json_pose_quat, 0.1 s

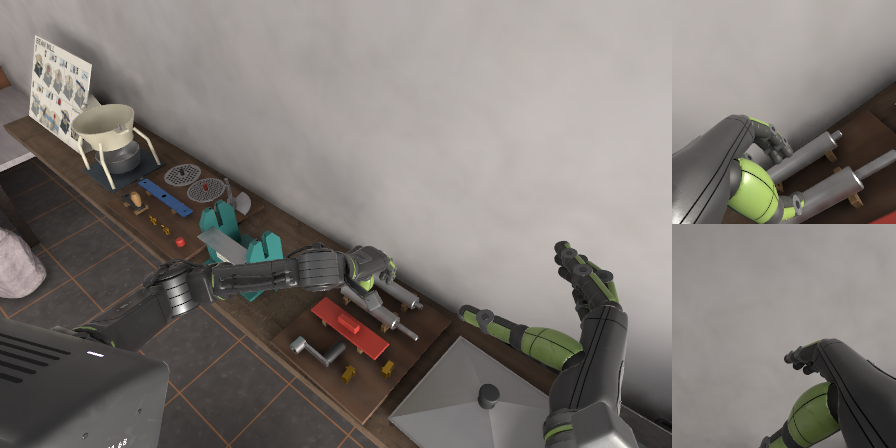R 435 -162 487, 38 90 -19, 91 -34 22, 96, tips 15 -12 123, 21 106 124, 4 106 125, -13 107 122, -28 104 102. L 590 129 97, 22 -1 -98, -98 0 -22, 41, tips 15 -19 124, 24 -74 125, 6 -75 125, -10 -40 66, -21 -39 60. Camera 116 -229 837, 52 51 -68, 68 -73 -3
{"right": {"position": [0.435, -0.162, 0.487], "rotation": [0.288, -0.591, -0.497, -0.566], "gripper": 0.096, "thumb": [0.015, -0.012, 0.123], "index": [0.021, 0.106, 0.124], "middle": [0.004, 0.106, 0.125], "ring": [-0.013, 0.107, 0.122], "little": [-0.028, 0.104, 0.102]}, "left": {"position": [0.590, 0.129, 0.097], "rotation": [0.073, -0.702, 0.704, -0.080], "gripper": 0.041, "thumb": [0.015, -0.019, 0.124], "index": [0.024, -0.074, 0.125], "middle": [0.006, -0.075, 0.125], "ring": [-0.010, -0.040, 0.066], "little": [-0.021, -0.039, 0.060]}}

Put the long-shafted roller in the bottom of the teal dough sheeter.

{"right": {"position": [0.434, -0.162, 0.487], "rotation": [0.287, -0.591, -0.497, -0.567]}, "left": {"position": [0.591, 0.128, 0.092], "rotation": [0.073, -0.700, 0.706, -0.081]}}
